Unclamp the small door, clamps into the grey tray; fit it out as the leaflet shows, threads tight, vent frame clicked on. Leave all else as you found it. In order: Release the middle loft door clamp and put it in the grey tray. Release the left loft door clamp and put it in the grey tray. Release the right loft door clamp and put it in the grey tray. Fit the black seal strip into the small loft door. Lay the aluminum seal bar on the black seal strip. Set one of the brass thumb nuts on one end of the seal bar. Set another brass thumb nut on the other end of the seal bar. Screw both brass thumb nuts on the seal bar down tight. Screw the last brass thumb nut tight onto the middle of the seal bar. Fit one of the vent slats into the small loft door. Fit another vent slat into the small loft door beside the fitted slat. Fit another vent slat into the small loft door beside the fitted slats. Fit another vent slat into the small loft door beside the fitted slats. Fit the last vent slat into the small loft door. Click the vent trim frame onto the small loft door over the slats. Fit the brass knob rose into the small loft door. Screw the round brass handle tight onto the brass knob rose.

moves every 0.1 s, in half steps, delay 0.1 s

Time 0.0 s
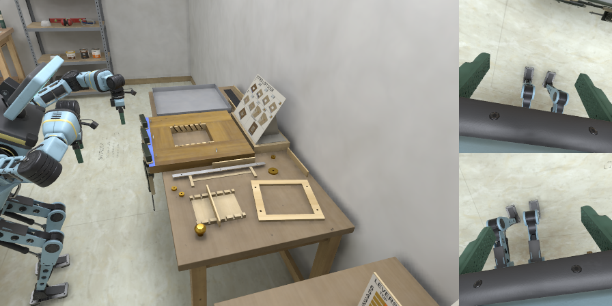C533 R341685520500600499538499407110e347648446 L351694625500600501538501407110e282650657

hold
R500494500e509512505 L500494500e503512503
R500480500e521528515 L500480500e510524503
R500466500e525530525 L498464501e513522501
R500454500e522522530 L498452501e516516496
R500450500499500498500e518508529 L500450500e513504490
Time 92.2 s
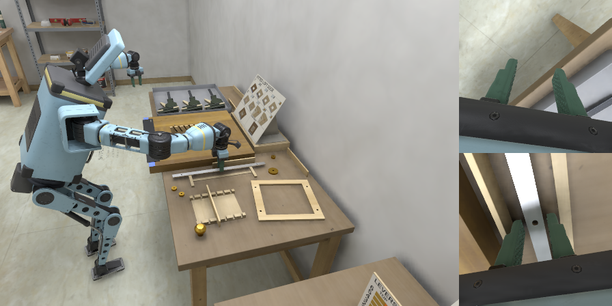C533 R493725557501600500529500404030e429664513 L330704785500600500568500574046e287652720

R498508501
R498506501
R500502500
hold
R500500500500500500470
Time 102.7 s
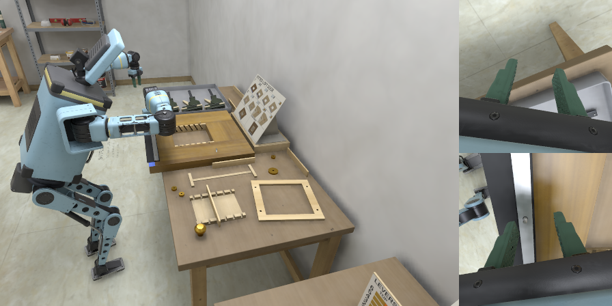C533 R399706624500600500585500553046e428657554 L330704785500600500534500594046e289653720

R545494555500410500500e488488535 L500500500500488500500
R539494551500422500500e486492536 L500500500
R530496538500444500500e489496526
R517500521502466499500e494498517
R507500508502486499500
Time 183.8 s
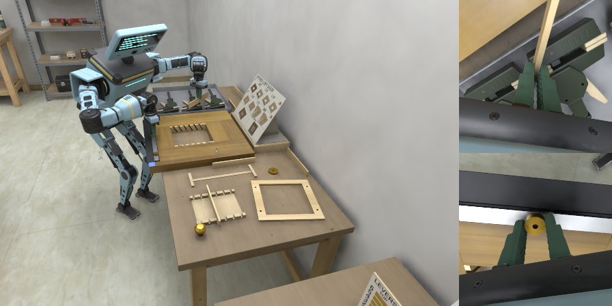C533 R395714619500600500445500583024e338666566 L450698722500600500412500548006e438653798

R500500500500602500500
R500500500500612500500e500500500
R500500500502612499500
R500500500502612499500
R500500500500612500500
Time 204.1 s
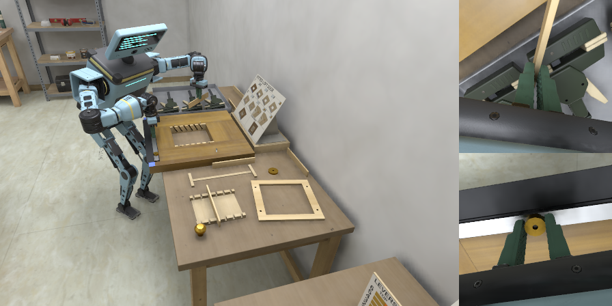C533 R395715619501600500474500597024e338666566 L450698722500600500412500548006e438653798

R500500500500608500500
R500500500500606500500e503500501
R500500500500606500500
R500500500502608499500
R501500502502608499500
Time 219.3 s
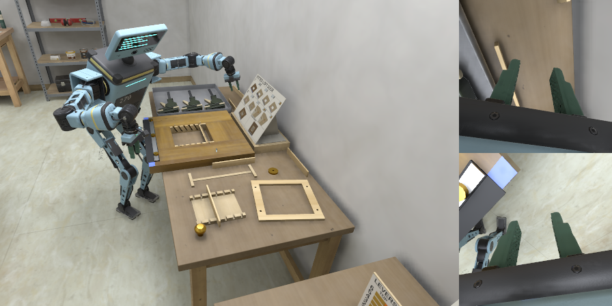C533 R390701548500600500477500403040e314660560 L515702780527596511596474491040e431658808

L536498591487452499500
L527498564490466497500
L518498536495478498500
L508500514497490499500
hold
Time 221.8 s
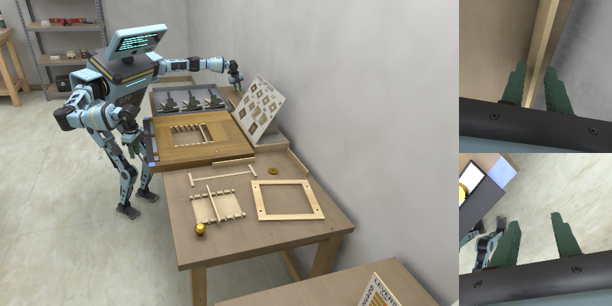C533 R390701548500600500477500403040e314660560 L522723827524597509591474531017e433664805

hold
hold
hold
L497478499e493482509
L495454498e487476516
L490432497
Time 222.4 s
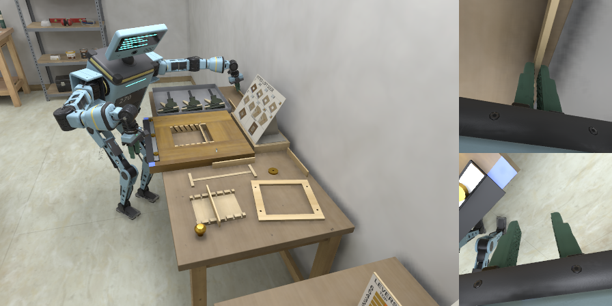C533 R390702548500600500477500403040e314660560 L522721826524597509592474531006e433663805

L488422492
L490422469500502500500
L491432445501504502500
L492452415501508502500
L493472389503514503500
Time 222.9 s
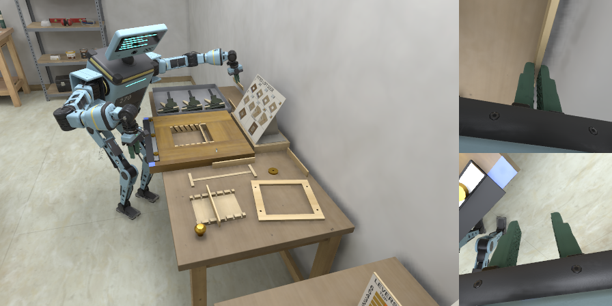C533 R390701548500600500477500403040e314660560 L519702820524597509592474530006e429657810

L487484378506522504500
L482488376506530504500e506498493
L474490379508536503500e506496493
L468492379510542503500e511498489
L462494382510548505500e514498486
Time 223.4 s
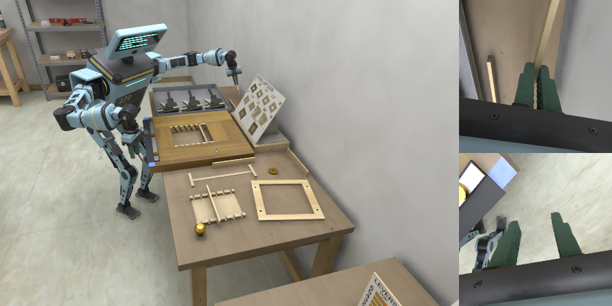C533 R390701548500600500477500403040e314659560 L515696788524597509597475506006e430657809

L458494381513552506500e516500481
L456494382515556505500e517500478
L453496385515560505500e523496472
L451498386517562504500
L449498387517562504500
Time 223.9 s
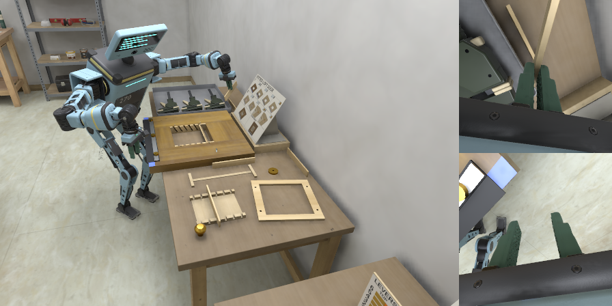C533 R390702548500600500477500403040e314660560 L503695756525596509588481456006e434656804

L447500387519564503500
L447502387519564503500
L447502387519564503500e533494437
L446500390520566503500e533492431
L446502390520566503500e531492426
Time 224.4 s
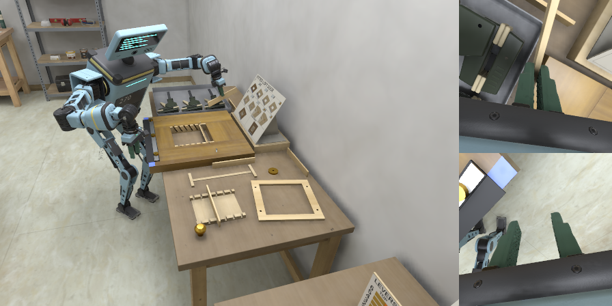C533 R390701548500600500477500403040e314660560 L488695725528595510546496411006e443656790

L445504388520564503500e529494416
L445502388522564502500e526490406
L444506389522564502500e521488399
L445506388522562502500e513470396
L448506389524560501500e505468393
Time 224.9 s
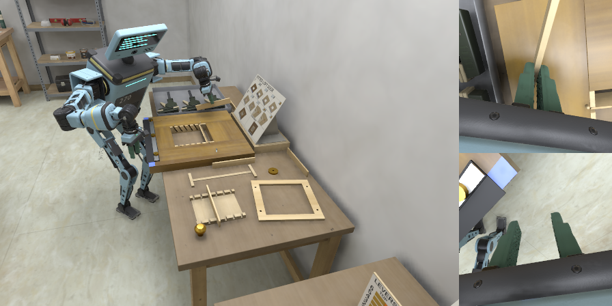C533 R390702548500600500477500403040e314660560 L473695695533594511486516402006e450653766

L450504389523560499500e497478389
L450508389524558501500
L451508386523554499500
L453510385521552498500
L457512386521548498500e460494381
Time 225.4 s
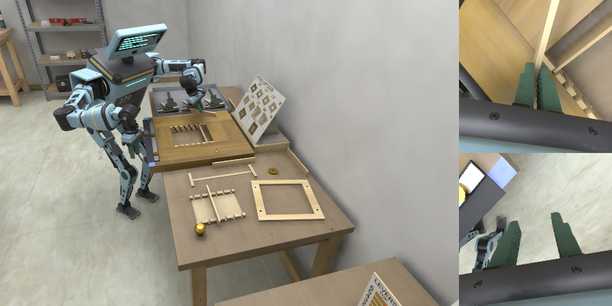C533 R390702548500600500477500403040e314659560 L459697664539591513438536431006e449648734

L460512387523544498500e448492383
L463510390520538496500e438498387
L468508397516534496500e435502401
L478510423512524497500
L487506449507516497500
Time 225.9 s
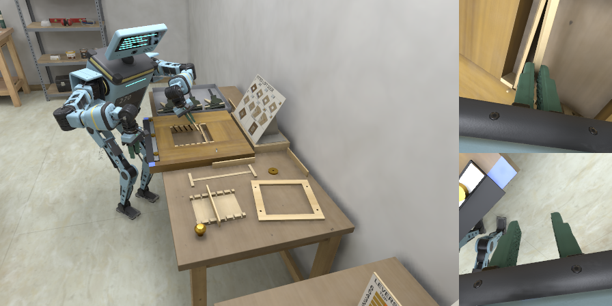C533 R390701548500600500477500403040e314659560 L448701634546588514418548468006e434648703

L495502476
hold
hold
hold
L505512513
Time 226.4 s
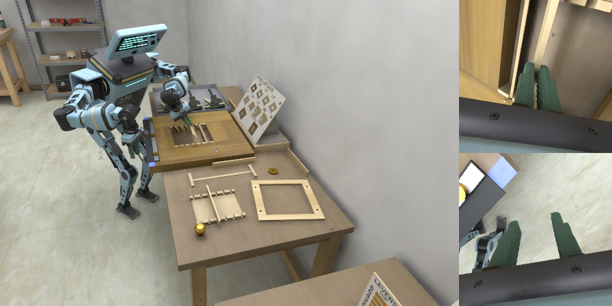C533 R390701548500600500477500403040e314660560 L446701627548587514417550476006e429649696

L508524527
L512534536
L515536537
L515532526
L511524513502500499500
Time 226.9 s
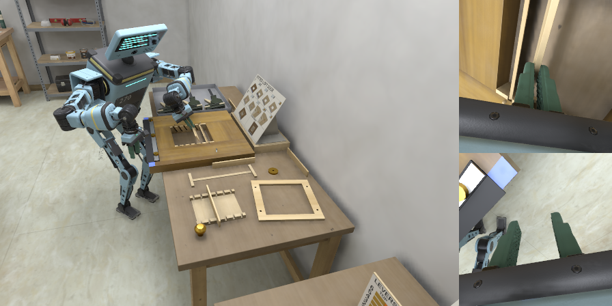C533 R390701548500600500477500403040e314660560 L449708634548587513417550476006e434652703

L506512504
hold
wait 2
L502500499
L503502501497500499500
L503506501
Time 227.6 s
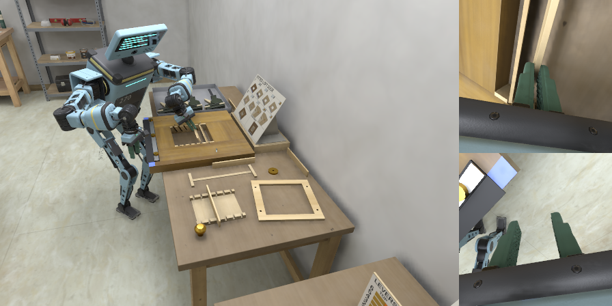C533 R390701548500600500477500403040e314660560 L451711636548586514417550476006e435654704

L505508502
L504510500
L504510500
L505510502
L505510502
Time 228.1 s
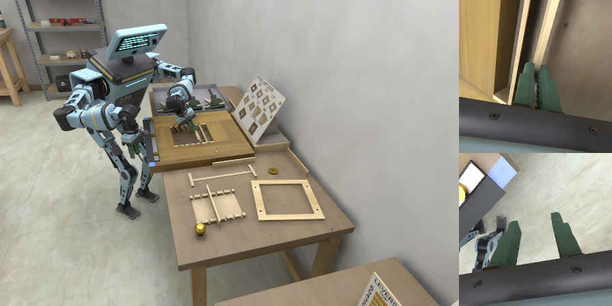C533 R390701548500600500477500403040e314660560 L452713636549586513417551476006e436655705

L507508502
L507508502e501496502
L505508502
L504508500500500500500
L505510502
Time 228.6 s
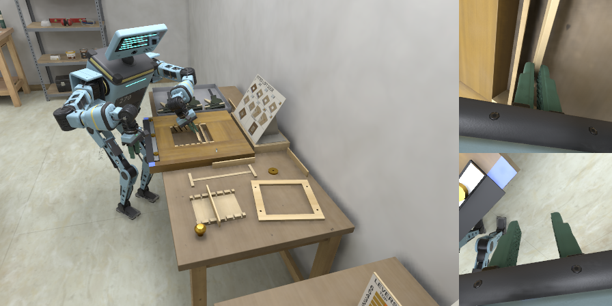C533 R390702548500600500477500403040e314660560 L453716636549586513417550476006e436655705

L505510502
L505508502
L504508500
L507510502
L507510502
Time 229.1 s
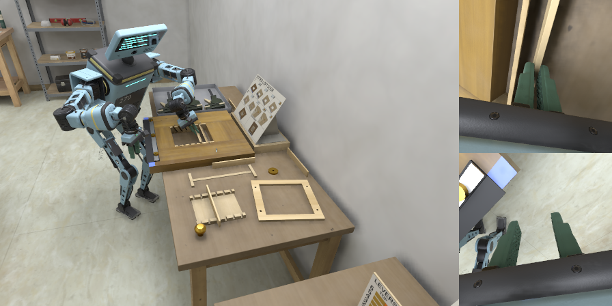C533 R390701548500600500477500403040e314660560 L454718637548586513417550476006e436657705

L505510502
L505508502
L504508500
L504508500
L503506501
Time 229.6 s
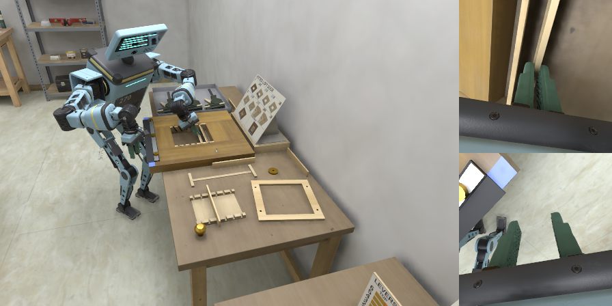C533 R390701548500600500477500403040e314660560 L456721637549586513417550476006e437658706

L503504501
L500500500500500500500
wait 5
L500500500500500500510
L500500500498500501508
hold
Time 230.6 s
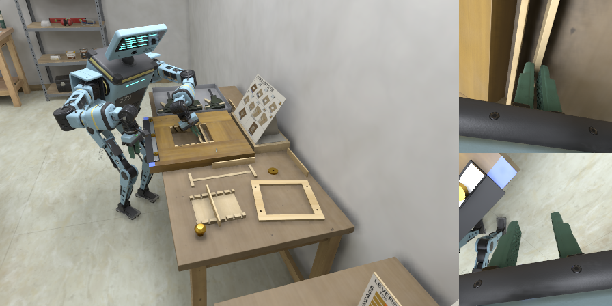C533 R390701548500600500477500403040e314660560 L456721637548586514417550476006e436659705

hold
hold
hold
L497496499
L489480498
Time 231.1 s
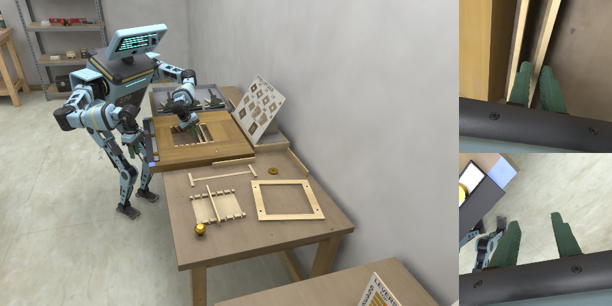C533 R390701548500600500477500403040e314660560 L456721637548587513417550476014e437659706

L479458495
L470440495500502500500
L477434507501504504526
L512450542502508510500
L547472576501512514500e548478584
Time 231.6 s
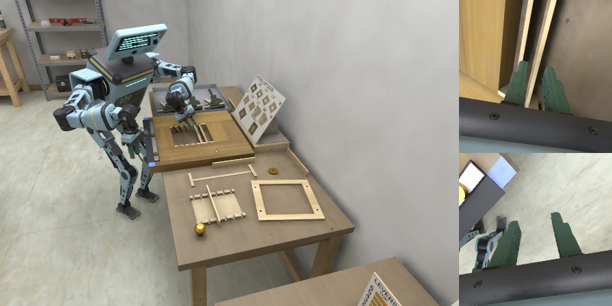C533 R389702547500600500477500403040e314660560 L451708638547587512415548478028e437653706

L564488593502514516500e551484607
L570494595503516518500e543496610
L570496595501516519500e534498609
L570496595501514519500
L570496597502514516500
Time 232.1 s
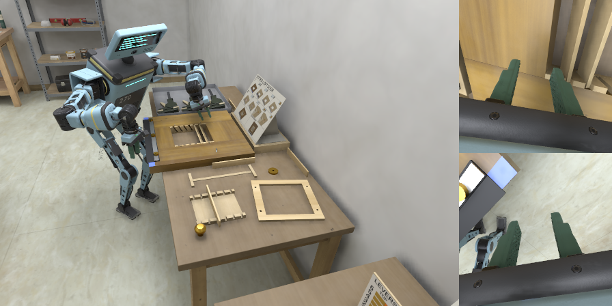C533 R390701548500600500477500403040e314659560 L469705663534594508406534491040e449649734

L570496597500516517500
L570494595500516517500
L570494595500516517500e498500578
L570496595498516516500e497500568
L570494595498516516500e495504558
